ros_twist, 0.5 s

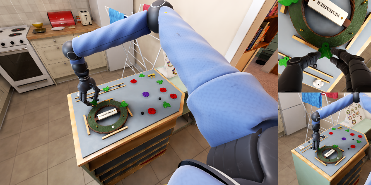R 787 -38 84, 0 0 -100, -43 90 1, 28, tips 0 -23 177, 15 28 178, -15 29 178. Base. Camera 131 -44 682, 64 -35 -68, -48 -88 0

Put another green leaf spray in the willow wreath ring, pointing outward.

twist: {linear: {x: -0.007, y: 0.000, z: -0.017}, angular: {x: 0.00, y: 0.00, z: 0.00}}
gripper: {position: 0.014}
thumb: {thumb_x: 0.000, thumb_y: 0.000, thumb_z: 0.000}
index: {index_x: 0.000, index_y: 0.000, index_z: 0.000}
middle: {middle_x: 0.000, middle_y: 0.000, middle_z: 0.000}
cmd_vel: {linear: {x: 0.000, y: 0.000}, angular: {z: 0.000}}
